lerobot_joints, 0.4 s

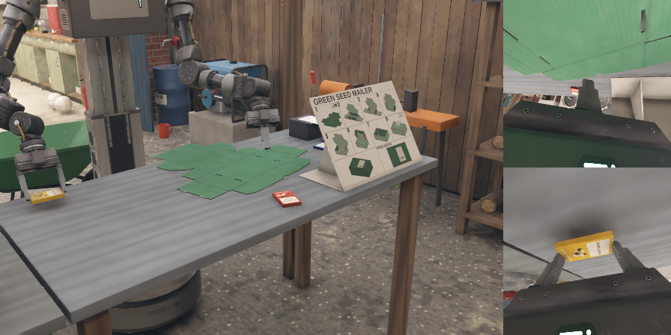R joints 6 34 -14 84 -31 -42 51, 532 -407 44, 55 1 -84, -2 100 1, 88. L joints 24 -7 28 71 -19 -63 -27, 655 278 87, 56 -19 -81, 33 94 0, 0. Torso joints 928. Base. Camera 1937 -593 574, -79 50 -34, 54 84 -2
{"right_j1.pos": 5.8, "right_j2.pos": 34.0, "right_j3.pos": -13.7, "right_j4.pos": 84.4, "right_j5.pos": -31.2, "right_j6.pos": -42.0, "right_j7.pos": 51.3, "right_grip.pos": 80, "left_j1.pos": 23.6, "left_j2.pos": -7.0, "left_j3.pos": 27.5, "left_j4.pos": 71.4, "left_j5.pos": -19.3, "left_j6.pos": -62.7, "left_j7.pos": -27.2, "left_grip.pos": 0, "t1.pos": 927.6, "forward.pos": 0.0, "left.pos": 0.0, "turn_left.pos": 0.0}

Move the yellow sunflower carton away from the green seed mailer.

{"right_j1.pos": 7.6, "right_j2.pos": 32.6, "right_j3.pos": -14.5, "right_j4.pos": 77.8, "right_j5.pos": -29.3, "right_j6.pos": -40.9, "right_j7.pos": 49.7, "right_grip.pos": 94, "left_j1.pos": 23.6, "left_j2.pos": -7.0, "left_j3.pos": 27.5, "left_j4.pos": 71.6, "left_j5.pos": -19.3, "left_j6.pos": -62.7, "left_j7.pos": -27.2, "left_grip.pos": 1, "t1.pos": 927.6, "forward.pos": 0.0, "left.pos": 0.0, "turn_left.pos": 0.0}
